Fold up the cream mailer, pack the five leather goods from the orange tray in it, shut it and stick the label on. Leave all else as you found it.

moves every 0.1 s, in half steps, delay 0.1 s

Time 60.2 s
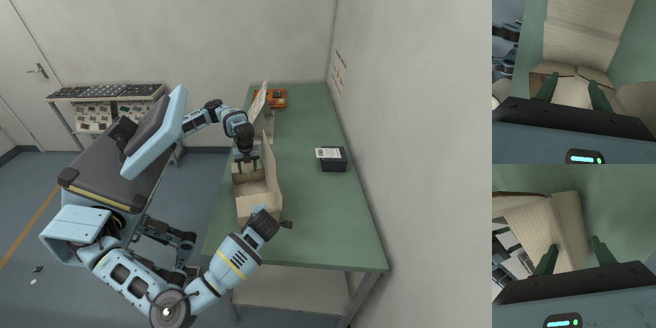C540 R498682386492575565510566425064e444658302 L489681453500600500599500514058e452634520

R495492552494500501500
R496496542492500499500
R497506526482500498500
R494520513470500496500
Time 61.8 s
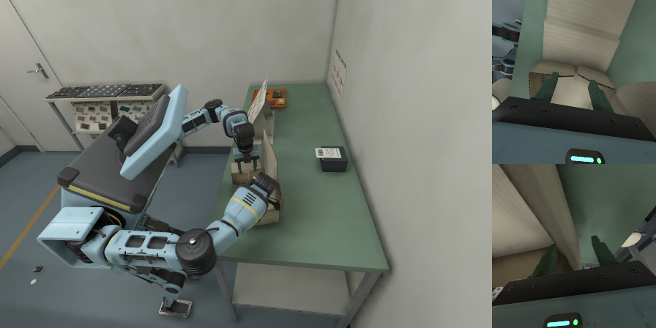C540 R483694390458591496512501401064e457643332 L489681453500600500599500514058e452634520

hold
R502500498500500502500
hold
R504502501
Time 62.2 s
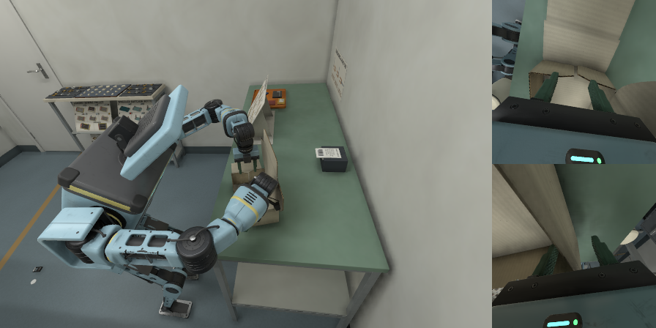C540 R482694389457590495512500401064e457642333 L489681453500600500599500514058e452635520

hold
R502502500500500500460
R502502500500500500460
R502502500500500500460
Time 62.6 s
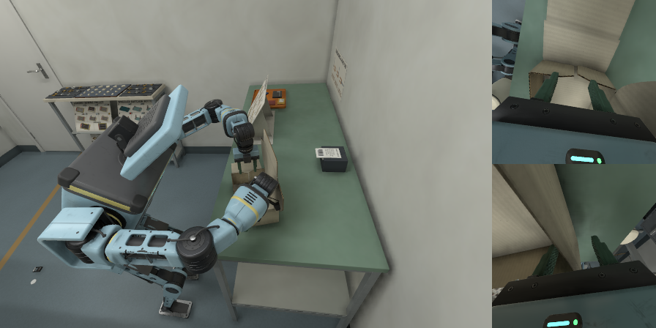C540 R482694389457590495513500401058e457642333 L489681453500600500599500514058e452635520

R504502499498500500462
hold
R503502494
R502502500
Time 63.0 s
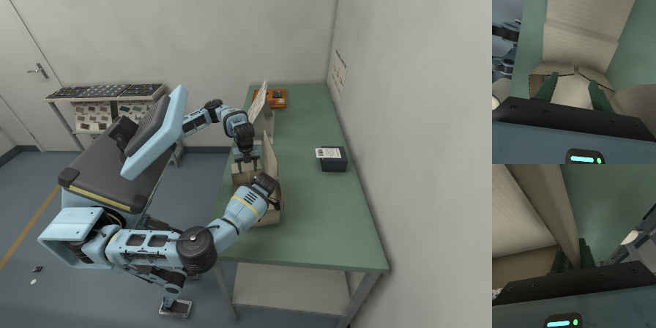C540 R483694389457590495513500401020e457642333 L490681453500600500599500514059e452635520

R502512498494500499500
R502524498490502499500e502494514
R502528498490502499500e502492514
R502532500e501498508
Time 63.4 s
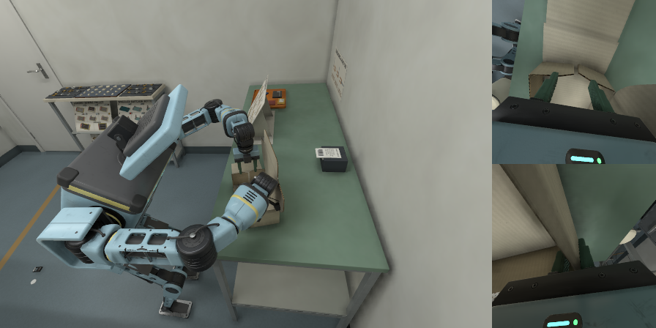C540 R483695389458590492512497401018e457641334 L490681453500600500599500514059e452634520

hold
hold
R500524502
hold
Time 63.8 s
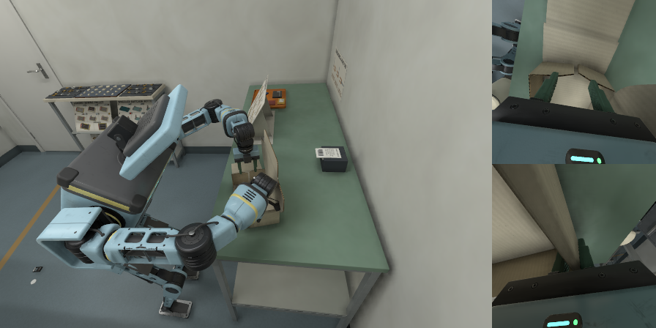C540 R483696389459591491512496401017e457640334 L490681453500600499599500514059e452634520

hold
hold
hold
R498522502497500506490 L504522501
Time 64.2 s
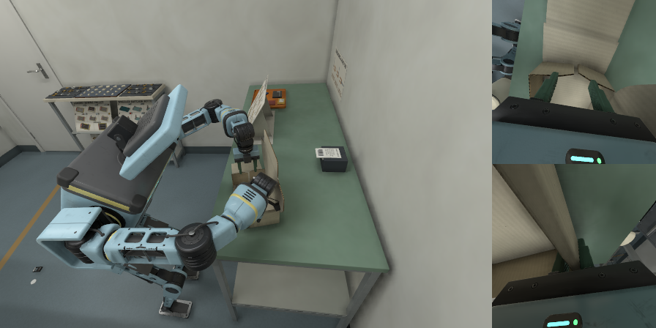C540 R483696389460591491513496401017e457639334 L490681453500600499599500514059e452634520

L507522495
R498524502 L505522491
R498526502493502507494 L505522491
R497530504493502507494 L503522494
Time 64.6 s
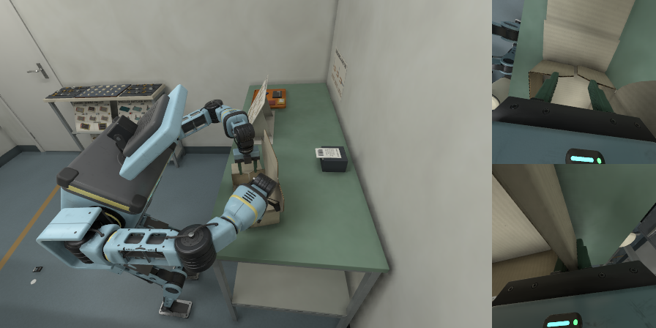C540 R483696388460591492513497401012e457640333 L490681451500600500599500514057e453634519

R497532504493502505494
hold
R497532504
hold
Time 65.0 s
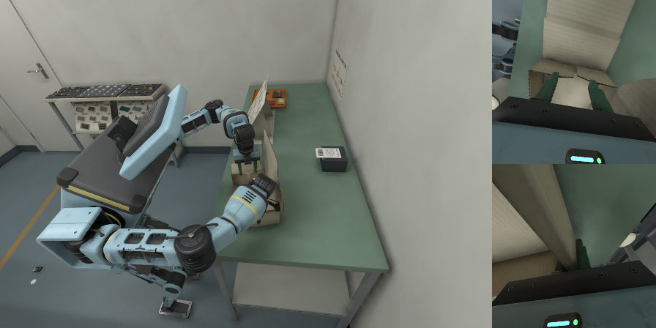C540 R483696388460591492513498401010e457640333 L490681450500600500599500514057e453634518

hold
hold
hold
hold
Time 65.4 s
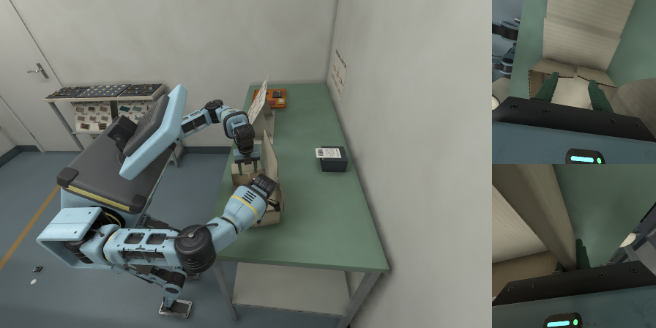C540 R483696388460591492513497401009e457640333 L490681450500600500599500514057e453634518

hold
hold
R497528506 L494490513500504502460
R497526506 L484464528502510502460
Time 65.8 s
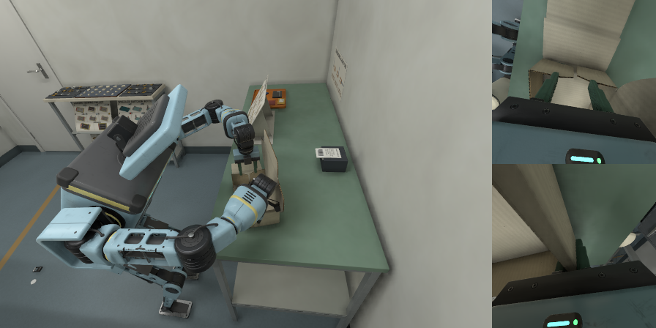C540 R483696388460591492513497401009e457640333 L490681450500600500599500514057e453634518

L481460538500520498460
L478478542500530500500
L480490544500536500500
L482494544500536502460e467498534
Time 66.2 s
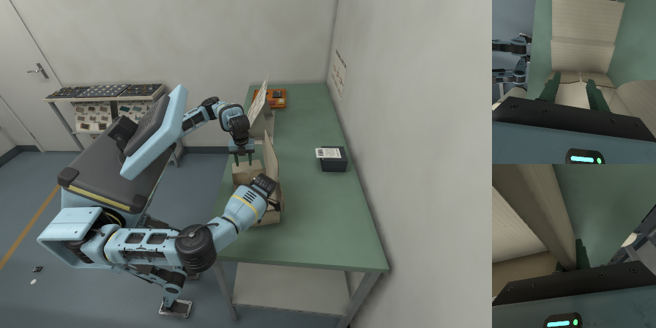C540 R483696389460591493513498401009e457640333 L485674459500600500600500496042e448633524

L486498545500536502465
L488500545500536500500
L492504547500536500500
L496506548500536502500
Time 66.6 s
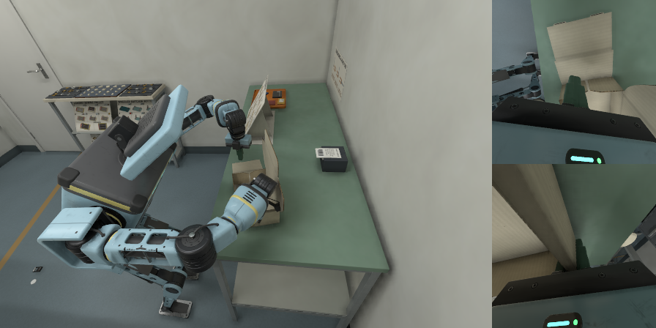C540 R483696389460591493513498401009e457640333 L481673469500600500595500469000e441633532

L500510548500536502500
L504512549502536500500
L506512549502536500500
L506514547500536500500
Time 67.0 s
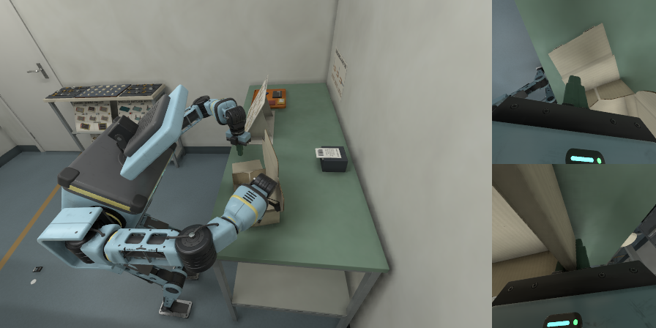C540 R483696389460591493513498401009e457640333 L481675479500600501583500444000e434636537

L506516547500536500500
L506514549500536500500
L506516545500536500500
L507520541500536502500e478502513
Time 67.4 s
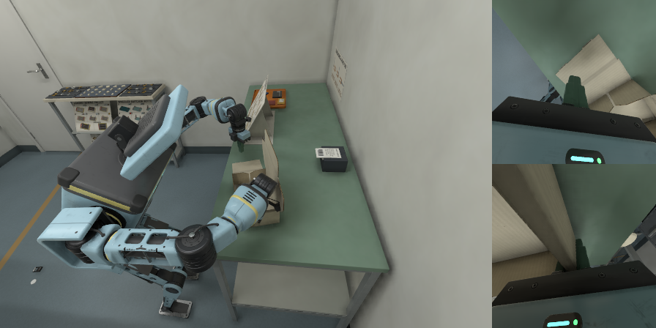C540 R483696389460591493513498401009e457640333 L482678490500600500565500424000e428638542

L506526533500536502500
L507532525500536500500
L506540517500536500500
L507546509500536500500
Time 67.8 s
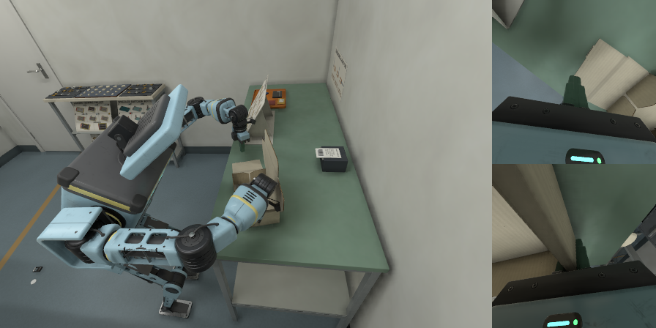C540 R483696389460591493513498401009e457640333 L483684497500600500541500409000e424640544

L507550505500536500500
L506552501500534500500
L504554501500522500500
L504554501500510500500
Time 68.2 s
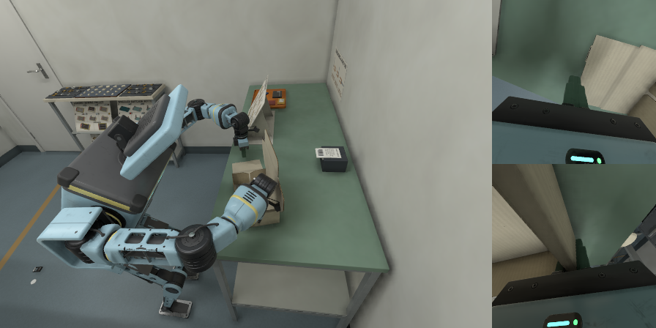C540 R483696389460591493513498401009e457640333 L484693497500600500519500402000e423643545

L504538501
L502518500
hold
hold
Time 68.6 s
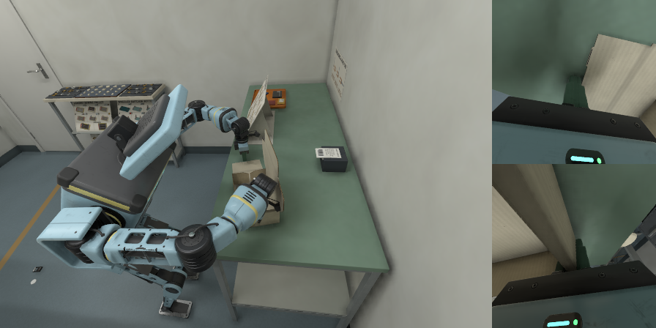C540 R483696389460591493513498401009e457640333 L484700497500600500514500401000e423645545

L504508499
L506506497
L508506489
L509504481
L506500485496500499500
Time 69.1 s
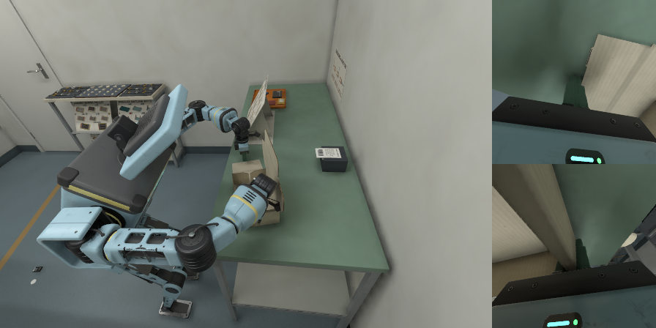C540 R483696389460591493513498401009e457640333 L484700497500600501514501401000e424645545

L505492493490500499500
L505482491478500497500
L506474489467500494500
L506466483461500493500
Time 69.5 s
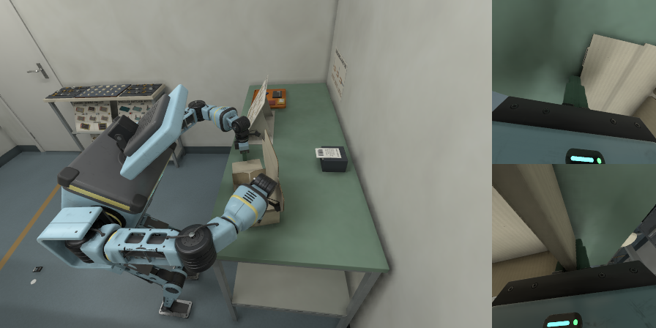C540 R483696389460591493513498401009e457640333 L484698496501600494514494401000e422645545

L507460475461500493500
L508460467460500495500
L510464457460500495500
L511474447462500495500
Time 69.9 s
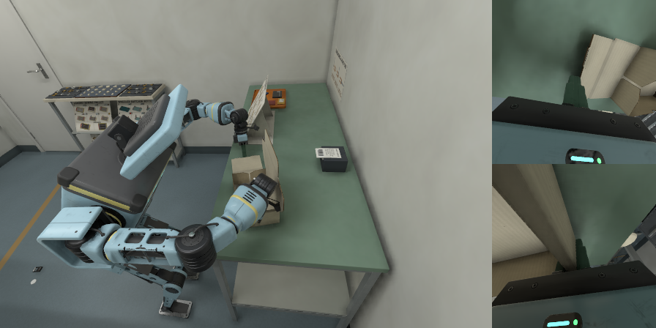C540 R483696389460591493513498401009e457640333 L485690492505594467513466407000e415644548

L512488443466500496500
L508514455468500496500
L506540469472500496500
L505552474480500497500e498504502
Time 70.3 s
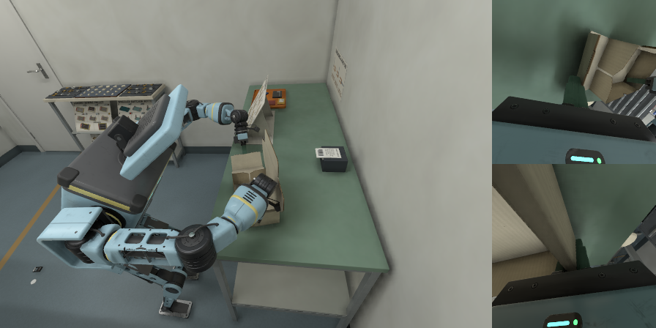C540 R483696389460591493513498401009e457640333 L486687482508583444512444418000e414645549

L505554474490500499500e504504499
L506528483496500499500
L504506482
L505484476
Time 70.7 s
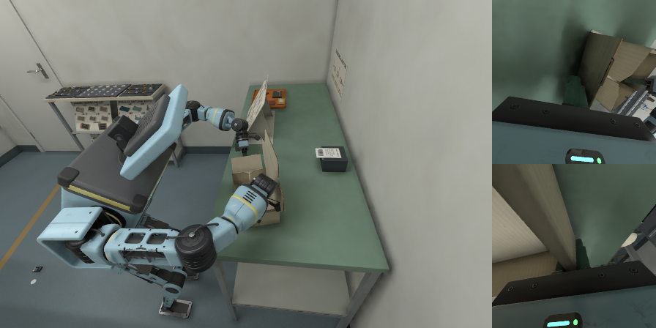C540 R483696389460591493513498401009e457640333 L487696479510577437511437423000e414646549

L506470471
L507458465
L507452461
L508456455
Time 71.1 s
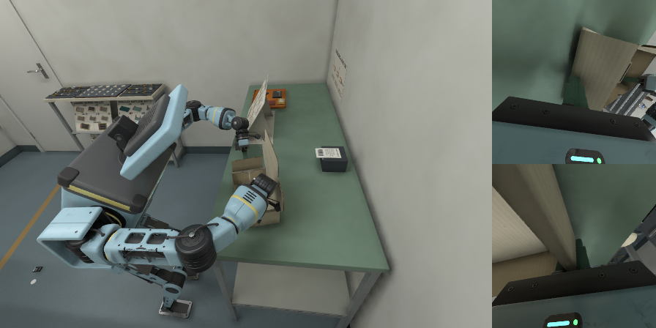C540 R483696389460591493513498401009e457640333 L488690474510577437511437423000e416646548

L508464455
L506480471
L504494488
hold
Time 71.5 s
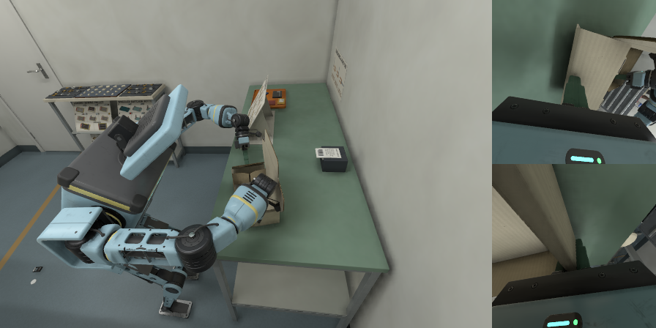C540 R483696389460591493513498401009e457640333 L489682466510577437511436424000e421644546

L502504498
L502504498500500500540
L502504498500500500540
L502504498500500502540
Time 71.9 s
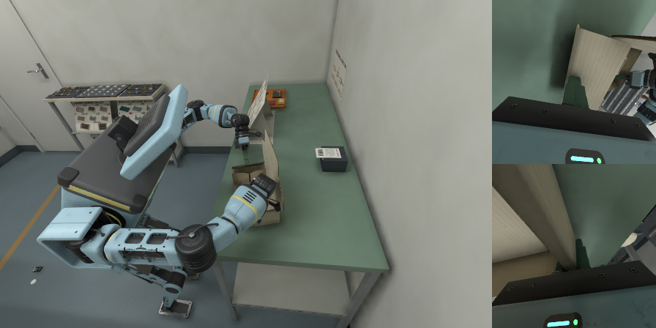C540 R483696389460591493513498401009e457640333 L489682465510577437511436424006e421644546

L502504500500500502540
L502502500500500500529
L502502500
hold
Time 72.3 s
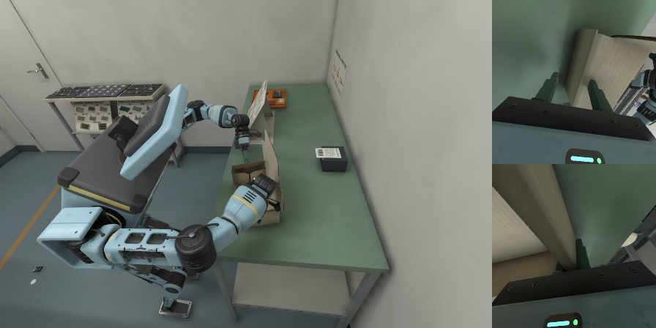C540 R483696389460591493513498401009e457640333 L489682465510577437511436424063e421645546

hold
L503502496
L507500475
L511498451498500502500
L512494441
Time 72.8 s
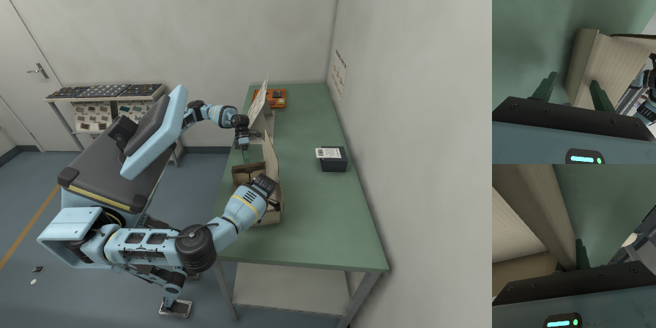C540 R483696389460591493513498401009e457640333 L489682463510577437511436424064e423645545

L511492445502500500500
L510490453504500501500e540488475
L509494459506502501500e538486475
L503508474518502502500e538484473
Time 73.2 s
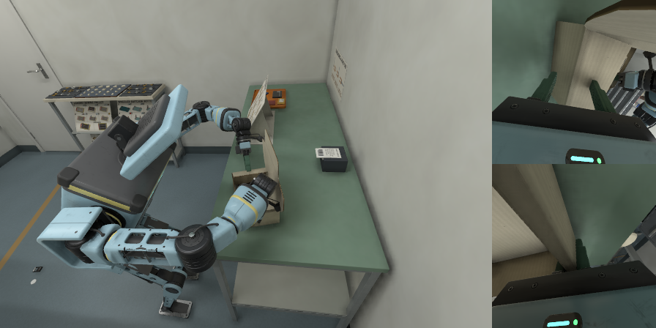C540 R483696389460591493512498401009e457640333 L491680452510577437511436424064e431644540

L496522487529500506500
L491530493535500511500
L484534496534500517500
L478536499531502522500
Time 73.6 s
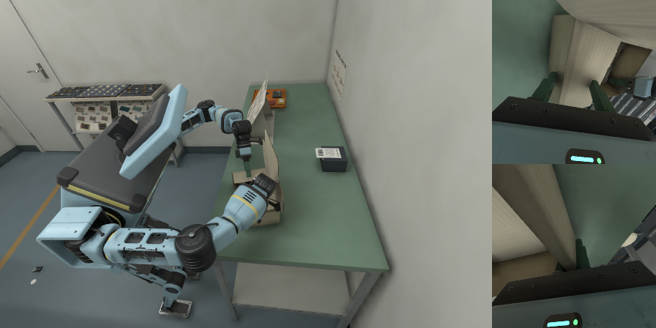C540 R483696389460591493512498401009e457640333 L490682447507586450512449415064e439640534

L475534503529504526500
L473532507529504528500
L470530510529506528500
L472524514524508529500
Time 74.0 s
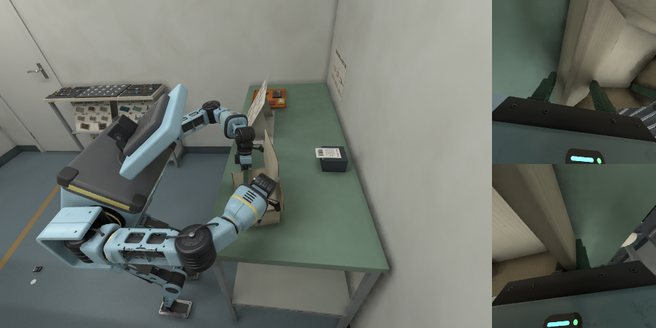C540 R483696389460591493512498401009e457640333 L484689447489596473518476405064e447639526

L474518515522508531500e527494467
L476512513518508533500
L480508512514508532500
L489506509507504521500
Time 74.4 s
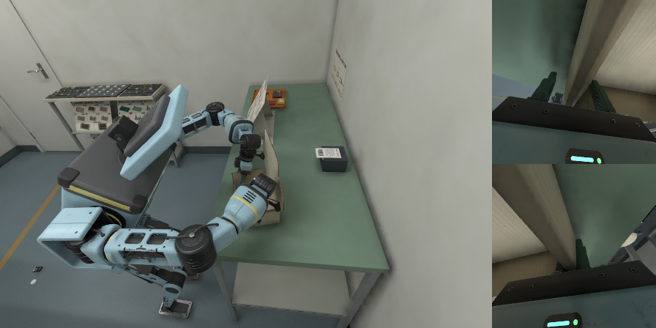C540 R483696389460591493512498401009e457640333 L478693449469595489516494401064e453638519

hold
L500502502
hold
L502502500500500500460
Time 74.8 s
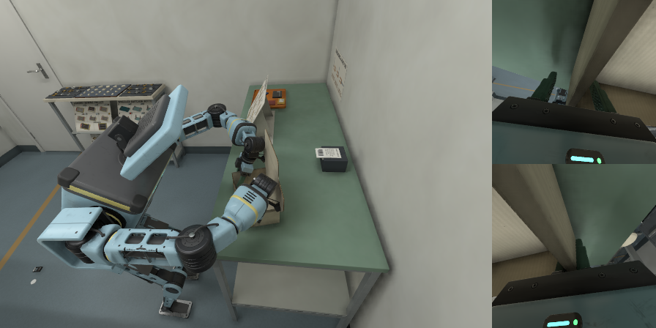C540 R483696389460591493512498401009e457640333 L476693450458591494514500401064e454639517

L504502501500500500460
L504502503500500502460
hold
hold
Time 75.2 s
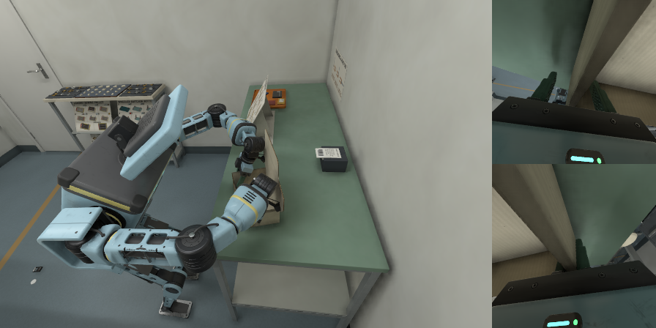C540 R483696389460591493512498401009e457640333 L476693450458590494514500401064e454639517

L502502500
L502502500502500500460
L502502502502500500469
hold
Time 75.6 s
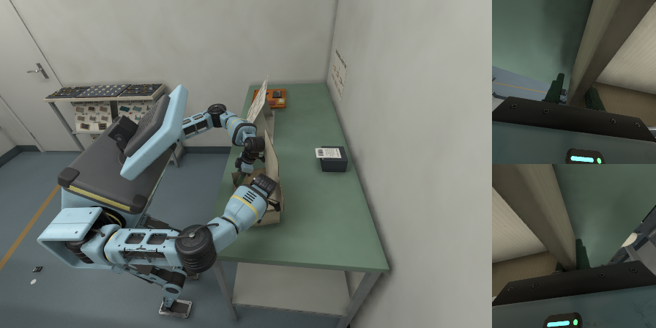C540 R483696389460591493512498401009e457640333 L476693450457590494514500401030e455639516

L503502504500500500500
L504504503
L503514504508500501500
L501524506512500502500
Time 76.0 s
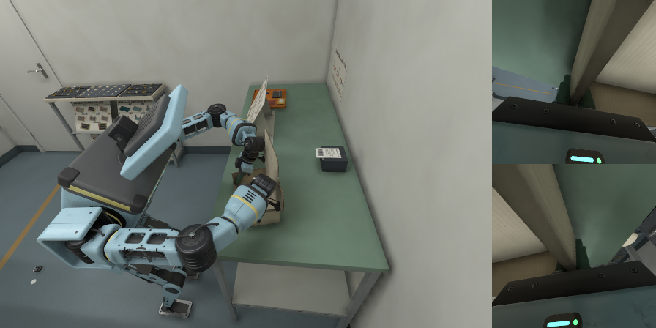C540 R483696389460592493512498401009e457640333 L476693450458590494514500401015e455640517

L501528506510500501500
L501528504
L499526504
L499524504
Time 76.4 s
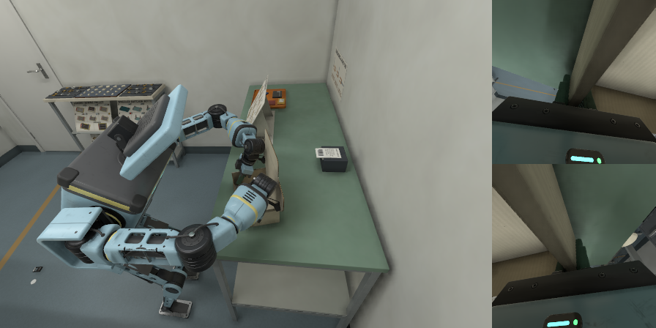C540 R483696389460592493512498401009e457640333 L476695450459591497514504401017e455640515

hold
hold
L497522504503500506492
L497522504503500508492
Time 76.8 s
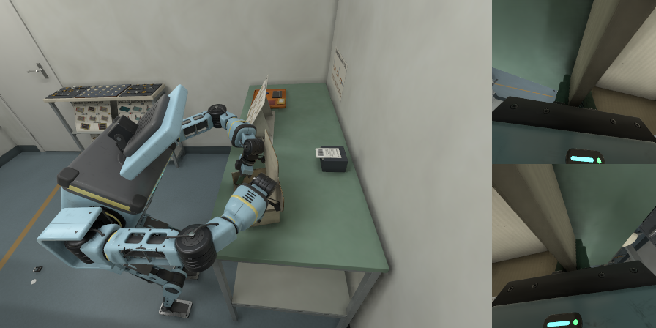C540 R483696389460592493512498401009e457640333 L477695451460592498514504401016e455640515

L497522504503500508492
L497522504505500509493
L498522502507500509494
L497524504507500509495
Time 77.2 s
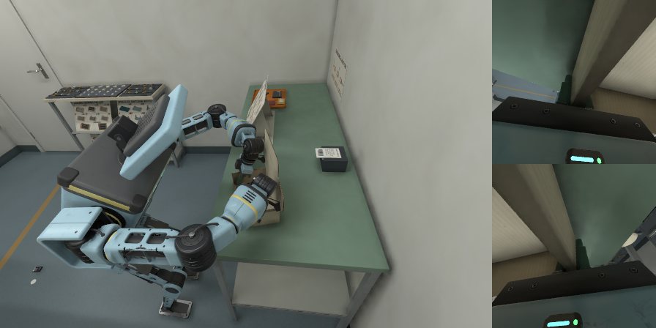C540 R483696389460592493512498401009e457640333 L477695451461592497514502401010e455640516

R496528497 L498528502507500509495
R497532496 L498532502507500509495
R497534496 L498534502507500509495
hold
hold
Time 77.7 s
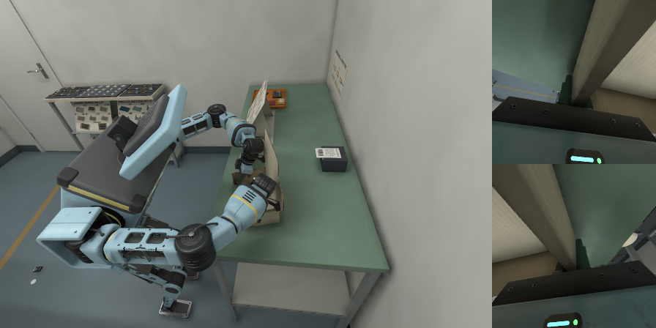C540 R483696389460592493512498401009e457640333 L477695451461592496514502401009e455640516

hold
R497534496491500507517 L498536502507500509516
hold
hold
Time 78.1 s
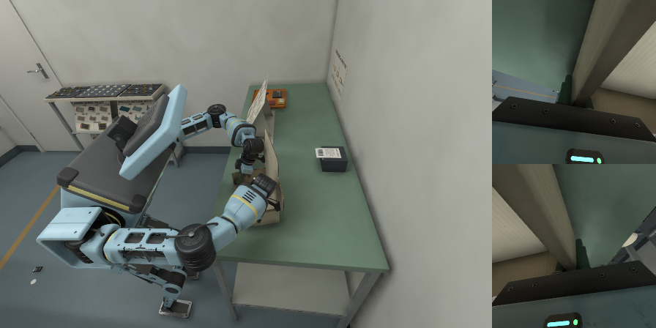C540 R483696389460592493512498401009e457640334 L477695451461592496514502401010e455640516

hold
L494526501
R494526497496500512500 L494526501
hold
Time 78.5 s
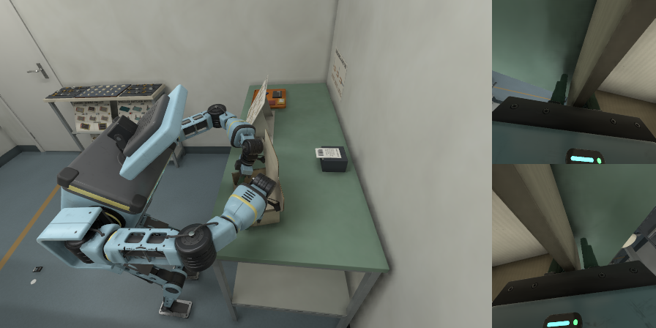C540 R484697389462592491512496401026e457640334 L477696451463593498514504401025e455640516

hold
R492504499 L494504501
R492486499 L494486501
R494484499 L496484499e503490494
R496490499 L496490499
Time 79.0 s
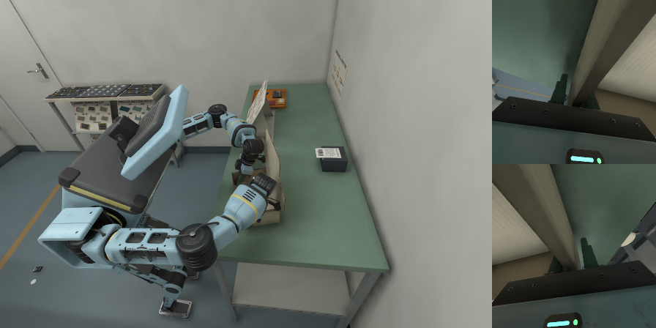C540 R483696389460591491512495401026e457639334 L477695452460592499514505401025e455640516

L498496500
hold
hold
hold
